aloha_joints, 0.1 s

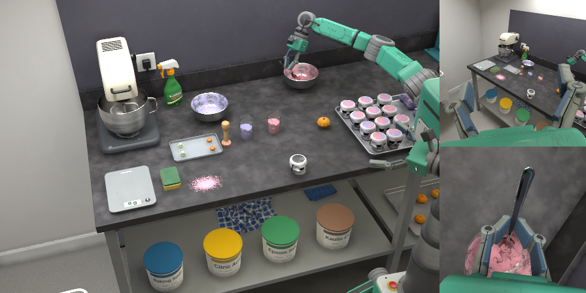R joints 146 100 53 58 101 90 -67, 346 -837 136, 43 25 -87, 49 -87 -1, 8. L joints 146 70 67 140 66 17 79, 395 144 466, 59 -80 -7, -74 -58 35, 116. Torso joints 362. Base. Camera 977 1113 1322, -12 -77 -63, -98 19 -4
[2.545, 1.218, 1.163, 2.448, 1.152, 0.305, 1.375, 1.00, 2.542, 1.737, 0.918, 1.019, 1.765, 1.564, -1.163, 0.07, 0.362, 0.000, 0.000, 0.000]

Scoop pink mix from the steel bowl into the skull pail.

[2.545, 1.218, 1.162, 2.448, 1.152, 0.305, 1.374, 1.00, 2.535, 1.761, 0.887, 1.021, 1.779, 1.525, -1.190, 0.00, 0.362, 0.000, 0.000, 0.000]
